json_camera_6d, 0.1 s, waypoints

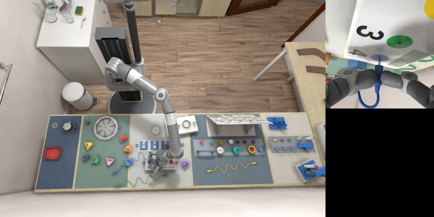R -96 416 1363, -70 44 57, 37 90 -25, 5, tips 0 -17 158, 30 94 176, 0 12 161, -30 94 176. Base. Camera 2279, 3 -33 -94
{"arm": {"position": [-0.096, 0.416, 1.363], "rotation": [0.617, -0.037, 0.786, 0.367, 0.897, -0.246], "gripper": 0.005, "thumb": [0.000, -0.017, 0.158], "index": [0.030, 0.094, 0.176], "middle": [0.000, 0.012, 0.161], "ring": [-0.030, 0.094, 0.176]}, "base": [0.000, 0.000, 0.000]}

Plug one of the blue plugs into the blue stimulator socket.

{"arm": {"position": [-0.096, 0.418, 1.367], "rotation": [0.627, -0.039, 0.778, 0.369, 0.894, -0.252], "gripper": 0.000, "thumb": [0.000, -0.007, 0.153], "index": [0.030, 0.094, 0.176], "middle": [0.000, -0.003, 0.152], "ring": [-0.030, 0.094, 0.176]}, "base": [0.000, 0.000, 0.000]}
